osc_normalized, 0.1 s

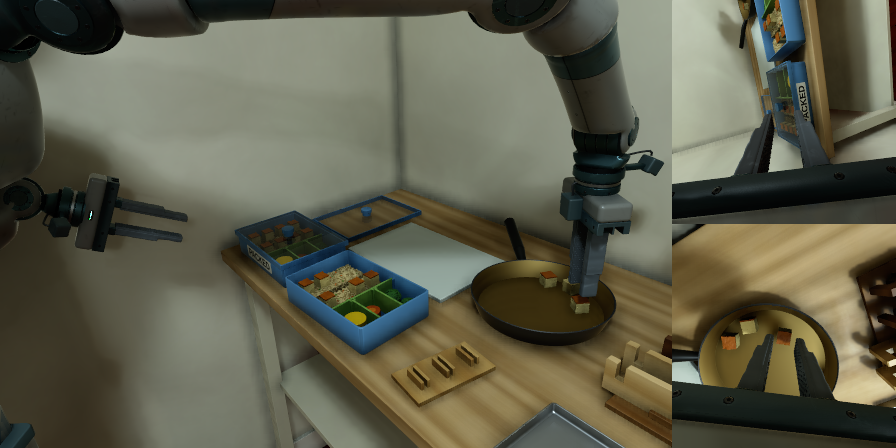R 272 -857 60, 0 0 -100, -100 -5 0, 31. L 375 -139 157, 42 -79 -45, -25 37 -89, 30. Base. Camera -441 -532 512, 91 10 -41, 7 -99 -9

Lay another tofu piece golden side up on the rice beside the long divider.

[0.000, 0.000, 0.000, 0.000, 0.000, 0.000, 0.52, 0.000, 0.000, 0.000, 0.000, 0.000, 0.000, 0.53, 0.000, 0.000, 0.000]
